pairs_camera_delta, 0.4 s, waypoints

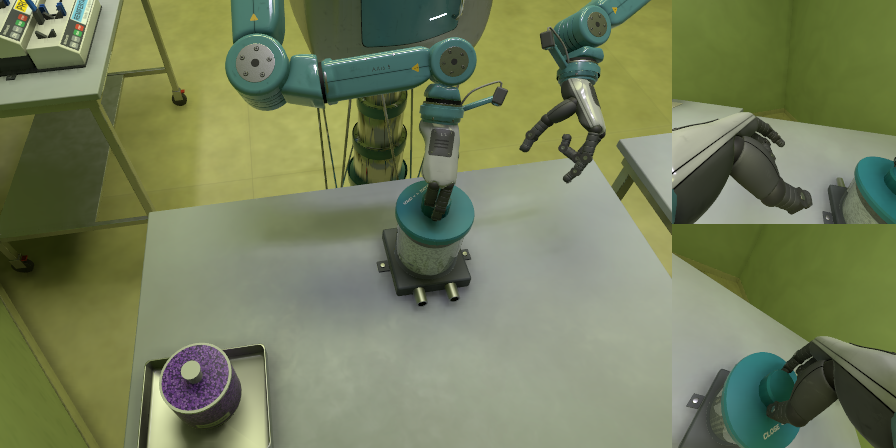R 166 -36 811, 3 60 80, -20 78 -59, 25, tips 10 19 124, 17 73 125, 6 45 63. L 356 -107 817, -55 77 32, -59 -63 51, 50, tips 15 -2 124, 15 -91 125, 7 -44 74. Base. Camera 810, -3 -60 -80

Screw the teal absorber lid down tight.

R: position x=+1 y=-1 z=-1 rotation rx=+0.1 ry=+0.6 rz=+0.8 grip=-1 thumb thumb_x=+0 thumb_y=-1 thumb_z=+0 index index_x=+0 index_y=+1 index_z=+0 middle middle_x=+0 middle_y=+0 middle_z=+0 | L: position x=+0 y=+0 z=+0 thumb thumb_x=+0 thumb_y=+0 thumb_z=+0 index index_x=+0 index_y=+0 index_z=+0 middle middle_x=+0 middle_y=+0 middle_z=-1 | base forward=+0 left=+0 turn_left=+0.0
